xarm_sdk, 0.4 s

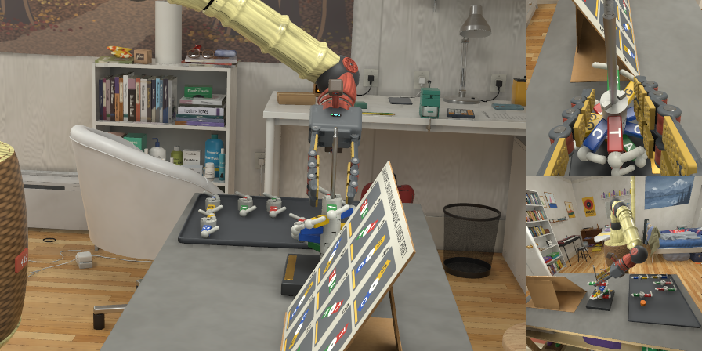R 738 -17 161, -2 -82 -57, -100 2 1, 45. Camera 696 -1428 527, -5 97 -24, 100 6 3
arm.set_servo_cartesian([737.7, -16.9, 161.3, 178.7, -55.0, -89.9])
arm.set_gripper_position(288)

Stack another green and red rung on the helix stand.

arm.set_servo_cartesian([738.3, -10.1, 169.2, 178.7, -54.9, -89.9])
